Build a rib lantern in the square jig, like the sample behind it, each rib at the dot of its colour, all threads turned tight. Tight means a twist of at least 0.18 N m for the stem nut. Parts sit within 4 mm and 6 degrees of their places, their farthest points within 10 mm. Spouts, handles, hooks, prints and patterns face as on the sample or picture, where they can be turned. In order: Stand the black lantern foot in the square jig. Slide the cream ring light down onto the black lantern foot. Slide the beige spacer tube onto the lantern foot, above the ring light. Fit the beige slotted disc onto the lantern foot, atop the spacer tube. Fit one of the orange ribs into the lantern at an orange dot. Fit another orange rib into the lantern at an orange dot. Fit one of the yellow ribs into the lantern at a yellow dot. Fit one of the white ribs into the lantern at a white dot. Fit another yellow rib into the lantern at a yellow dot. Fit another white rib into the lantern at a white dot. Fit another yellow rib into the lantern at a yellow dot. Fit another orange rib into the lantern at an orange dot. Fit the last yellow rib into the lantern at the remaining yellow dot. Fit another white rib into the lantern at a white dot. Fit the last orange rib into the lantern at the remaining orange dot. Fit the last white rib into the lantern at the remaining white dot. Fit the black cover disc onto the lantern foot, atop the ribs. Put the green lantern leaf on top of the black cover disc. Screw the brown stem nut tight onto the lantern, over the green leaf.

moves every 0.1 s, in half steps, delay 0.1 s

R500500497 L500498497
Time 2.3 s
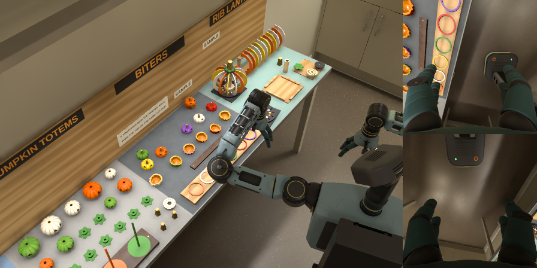C549 R646806490500600500407500537112t519434631i519566631m481566631r481434631e712763453 L550820526500600500593500463112t519566631i519434631m481434631r481566631e512799468

R502494496 L500494497
R502484496e498484501 L500482497e501484502
R502466496e498468501 L503466497e500466500
R500450497e498452501 L503448497e501450502
R500436497e496444501 L502434496e501444504
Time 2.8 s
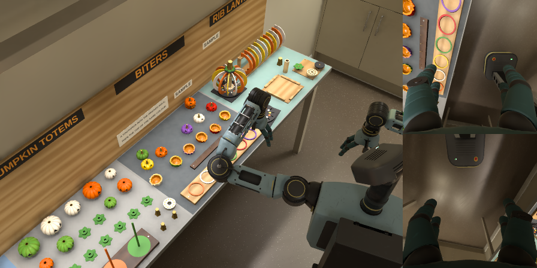C549 R646804490500600500407500537112t519434631i519566631m481566631r481434631e712761453 L550818527500600500593500463112t519566631i519434631m481434631r481566631e512797469

R500434497e496442501 L500432497e501442504
R502436499e497442500 L500436497e501442504
R502444499e498446501 L500444497e501444502
R503446497e498446501 L502446496e500446500
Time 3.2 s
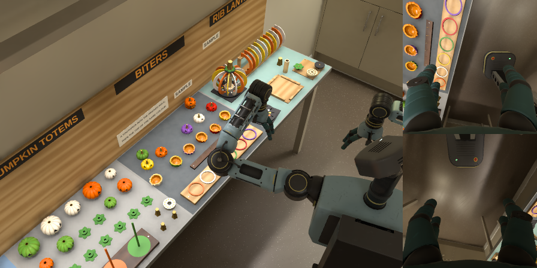C549 R646793490500600500407500537112t519434631i519566631m481566631r481434631e711752452 L550807526500600500593500463112t519566631i519434631m481434631r481566631e513787469

R502446496e498446501 L502446496e500446500
R502444496e498446501 L503444497e500444500
R502448496e498448501 L502448499e500446500
R500460497e500452503 L502458499e499450496
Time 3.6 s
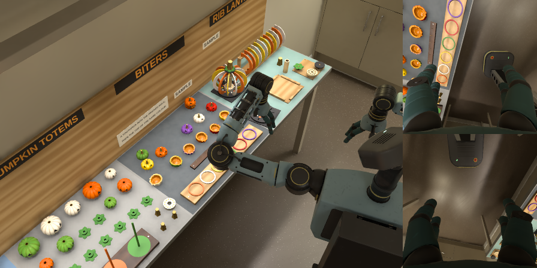C549 R646784490500600500407500537112t519434631i519566631m481566631r481434631e711742452 L550798526500600500593500463112t519566631i519434631m481434631r481566631e513778469

R500476497 L500474497e499466496
hold
hold
hold
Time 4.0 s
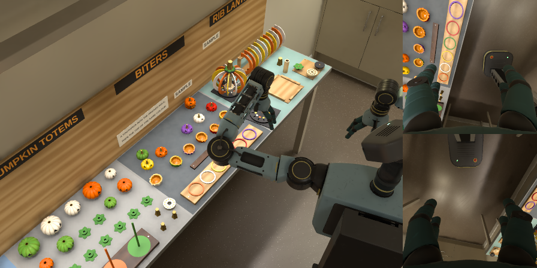C549 R646779490500600500407500537112t519434631i519566631m481566631r481434631e712736453 L550793526500600500593500463112t519566631i519434631m481434631r481566631e512771468

hold
B502500503
B506501510
B511502519
B516503528
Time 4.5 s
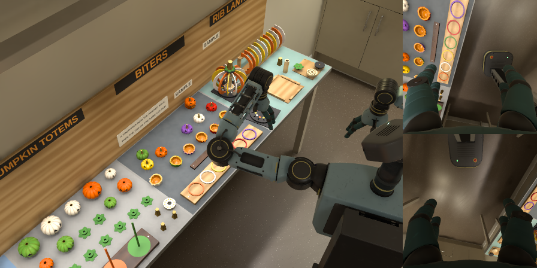C549 R645779491500600500407500536112t519434631i519566631m481566631r481434631e711736454 L548793526500600500593500464112t519566631i519434631m481434631r481566631e512771468

B521504536
B525505543
B529506550
B533507557
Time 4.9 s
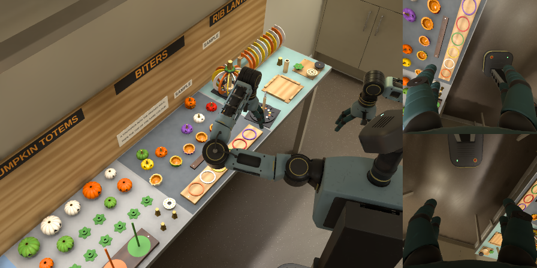C549 R637779502500600500403500526112t519434631i519566631m481566631r481434631e707736471 L537793527500600500597500475112t519566631i519434631m481434631r481566631e508771465

B537508563
R502500499 B539509569
B542510574
B545511578
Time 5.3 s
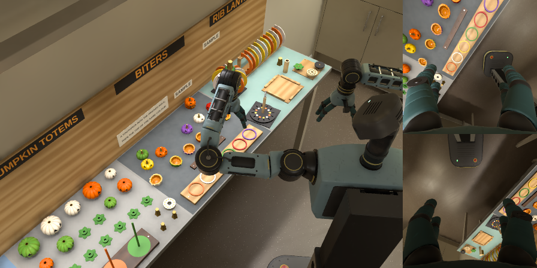C549 R621779518500600500400500507112t519434631i519566631m481566631r481434631e697736499 L518793524500600500600500493112t519566631i519434631m481434631r481566631e501771458

B547511582
B548512585
B549512586
B550512587
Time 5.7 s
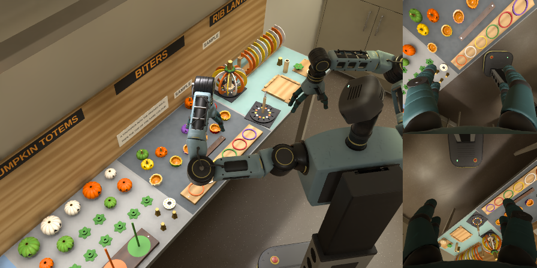C549 R596779534500600500401500484112t519434631i519566631m481566631r481434631e675736533 L495793515500600500599500517112t519566631i519434631m481434631r481566631e494771448

B550512588
B550512588
B549512586
B548512583
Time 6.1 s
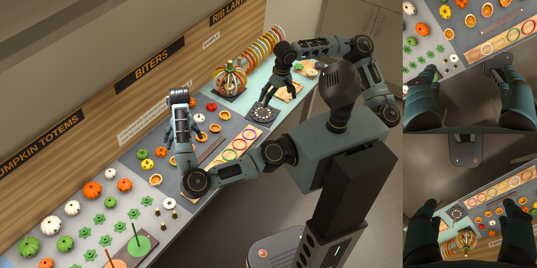C549 R567779544500600500409500459112t519434631i519566631m481566631r481434631e644736562 L474793501500600500591500541112t519566631i519434631m481434631r481566631e490771435

B546511580
B544510577
B541509572
B539509567
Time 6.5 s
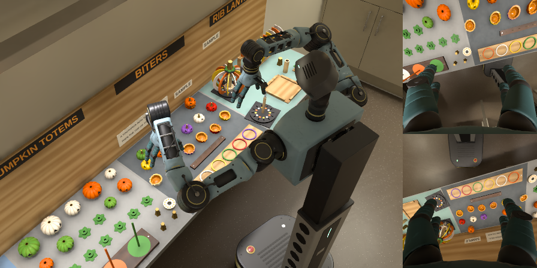C549 R539779546500600500420500440112t519434631i519566631m481566631r481434631e609736582 L458793483500600500580500560112t519566631i519434631m481434631r481566631e489771422

B535508561
B531507555
B527505547
B523504540
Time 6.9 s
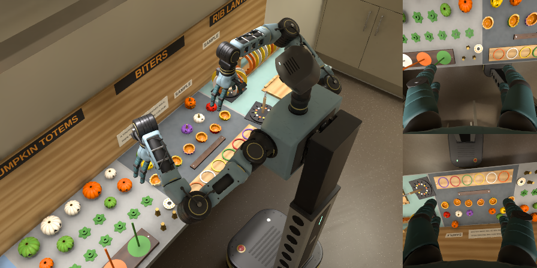C549 R518779544500600500432500427112t519434631i519566631m481566631r481434631e580736591 L449793468500600500568500573112t519566631i519434631m481434631r481566631e490771413

B519504533
B514503525
B510502516
hold
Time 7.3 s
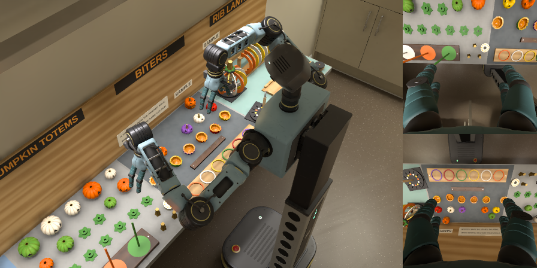C549 R508779541500600500438500421112t519434631i519566631m481566631r481434631e563736594 L446793460500600500562500579112t519566631i519434631m481434631r481566631e491771407

hold
hold
hold
hold
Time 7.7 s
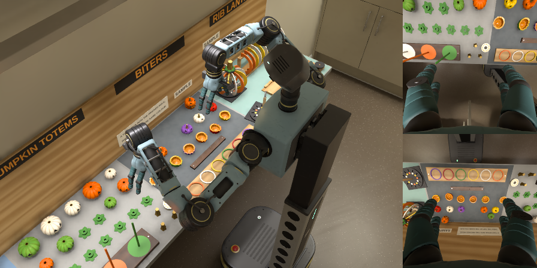C549 R507779541500600500439500421112t519434631i519566631m481566631r481434631e561736595 L446793459500600500561500579112t519566631i519434631m481434631r481566631e491771407

hold
R520514520t500509500i500491500m500491500r500509500
R545528541500498500500t500512500i500488500m500488500r500512500
R572548570500496500500t500511500i500489500m500489500r500511500
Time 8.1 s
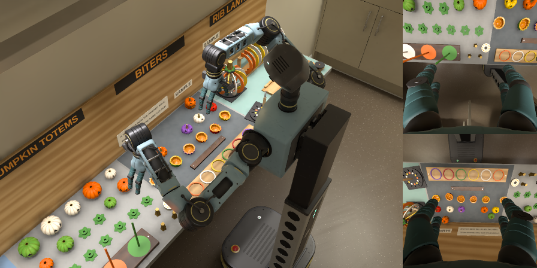C549 R508780542500600500439500421106t519439632i519561632m481561632r481439632e561736595 L445793459500600500561500579112t519566631i519434631m481434631r481566631e491771407

R592560590t500511499i500490499m500490499r500510499e585536588
R603570604500494500500t500511500i500489500m500489500r500511500e606544591
R609574607t500511500i500489500m500489500r500511500e620552587
R610578606502494499500t500512500i500488500m500488500r500511500e631556575
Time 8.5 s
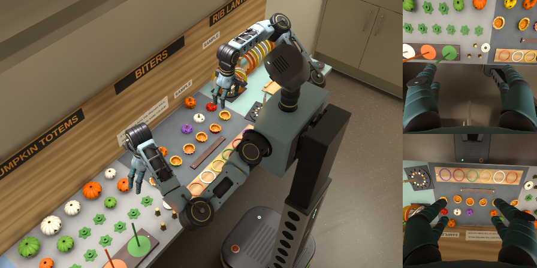C549 R522790557499600500441499419078t519454631i519548631m481548631r481452631e574742609 L446793459500600500561500579112t519566631i519434631m481434631r481566631e491771407

R610578606500494497500t500512500i500489500m500489500r500511500
R610578606500494497500t500512500i500489500m500489500r500511500
R609576607500494497500t500512500i500489500m500489500r500511500
R602576612502494499500t500512500i500488500m500488500r500512500
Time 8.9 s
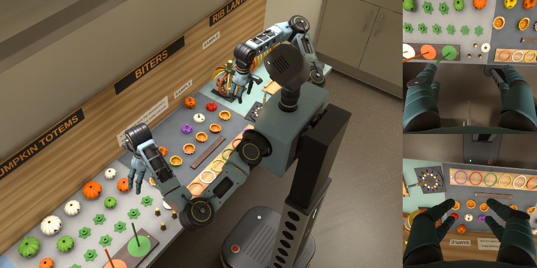C549 R540803575499600499443499417050t519469631i519535631m481535631r481465631e598752621 L446793459500600501561499579112t519566631i519434631m481434631r481566631e491771407

R596576618502494499500t500505500i500488500m500488500r500512500
R593576620t500505500i500494500m500494500r500506500
R598576619502496499500i500494500m500494500r500506500
R606574610503494497500t500506499i500493498m500493498r500507498
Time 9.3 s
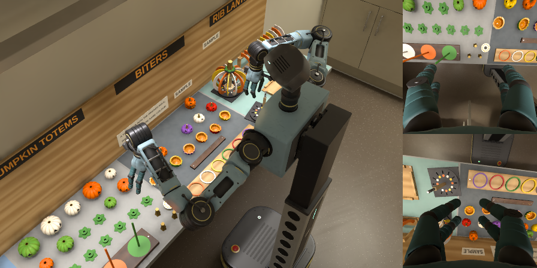C549 R555816595499600499446498416030t519478631i519524632m481524632r481476632e625765621 L446793459500600500561500579112t519566631i519434631m481434631r481566631e491771407

R610570596t500501499i500498499m500498499r500502499
R599560571503496497500t500499500r500501500
R579546551i500501501m500501501e575524440
R550528528502498499500
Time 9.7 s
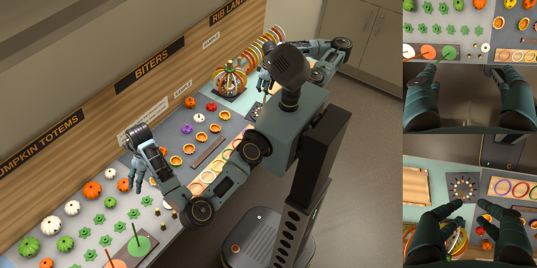C549 R572827610500600499448499414025t519479631i519521631m481521631r481479631e647773610 L446793459500600500561500579112t519566631i519434631m481434631r481566631e491771407

hold
hold
hold
hold
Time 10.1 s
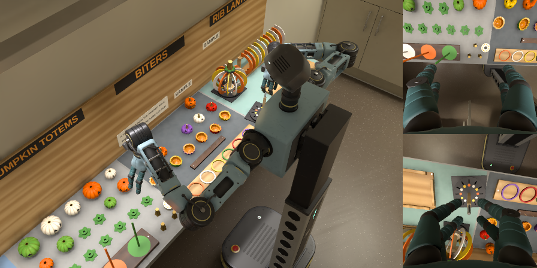C549 R576830612500600499449500414026t519479631i519521631m481521631r481479631e653775605 L446793459500600500561500579112t519566631i519434631m481434631r481566631e491771407

hold
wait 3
R504498499
hold
hold
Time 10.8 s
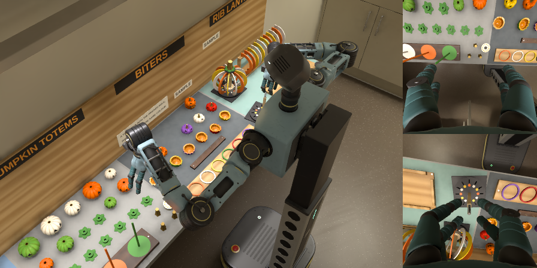C549 R577830612500600500449500414026t519479631i519521631m481521631r481479631e652775605 L446793459500600500561500579112t519566631i519434631m481434631r481566631e491771407

R502500499
hold
hold
R501518502
R503536503
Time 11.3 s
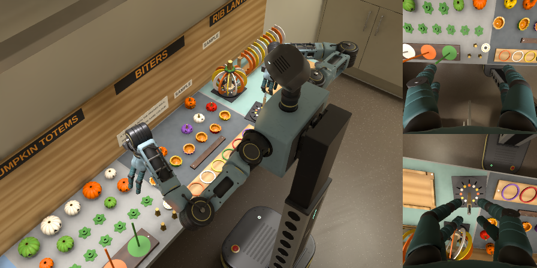C549 R577830612500600500449500414026t519479631i519521631m481521631r481479631e653775605 L446793459500600500561500579112t519566631i519434631m481434631r481566631e491771407

R504552502
R503556500501498502500
R502558499
R502556499
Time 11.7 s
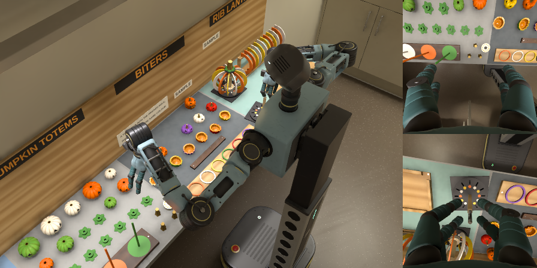C549 R577838613500600500449500414026t519479631i519521631m481521631r481479631e652774605 L446793459500600500561500579112t519566631i519434631m481434631r481566631e491771407

R502554499
R503546500
R503532500
hold
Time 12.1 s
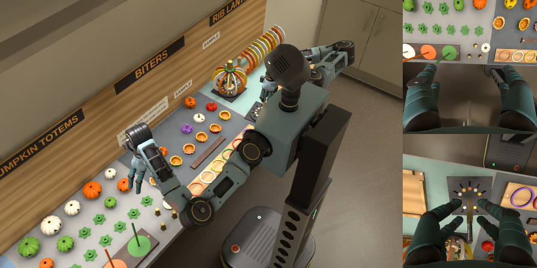C549 R577847613500600500450500414026t519479631i519521631m481521631r481479631e651774607 L446793459500600500561500579112t519566631i519434631m481434631r481566631e491771407

R503504497
hold
hold
hold
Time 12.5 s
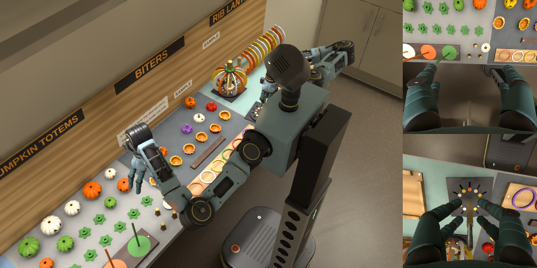C549 R577849613500600500450500414026t519479631i519521631m481521631r481479631e651774607 L446793459500600500561500579112t519566631i519434631m481434631r481566631e491771407

Rm500492500r500508500
Rm500484495r500516495
Rm500484494r500516494
Rm500484493r500516493
Rm500484493r500516493
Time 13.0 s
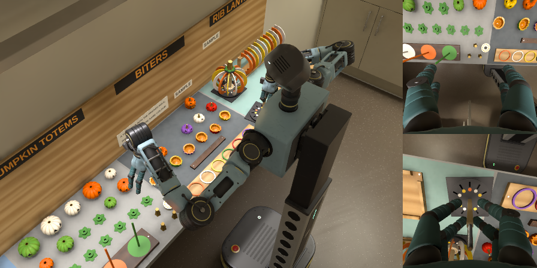C549 R577849613500600500450500414026t519479631i519521631m481511630r481489629e651774607 L446793459500600500561500579112t519566631i519434631m481434631r481566631e491771407

hold
Rr500515493
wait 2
R501492502
R504482505500502500500
R512468514
R522456526500504500500
R536446548500504500500e531508469
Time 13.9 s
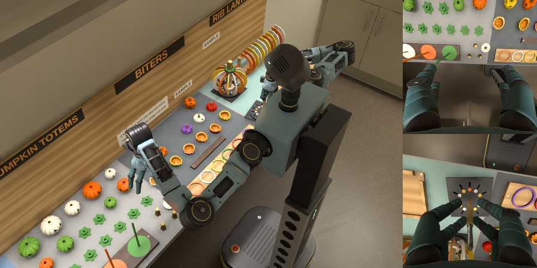C549 R577846614500600500449500414026t519479631i519521631m481511630r481488629e651774606 L446793459500600500561500579112t519566631i519434631m481434631r481566631e491771407

R551438570500506500500e534512463
R566438594500508500500
R577444610500510500500
R586456624502512499500
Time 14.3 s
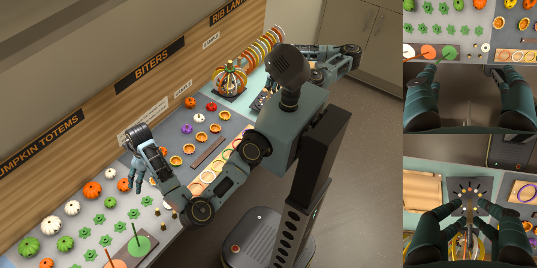C549 R584837624500600500446499416026t519479631i519521631m481511630r481488629e657776600 L446793459500600500561500579112t519566631i519434631m481434631r481566631e491771407

R590468628502512499500e508502491
R587486622502512499500e498504501
R581502612502512499500
R567522595
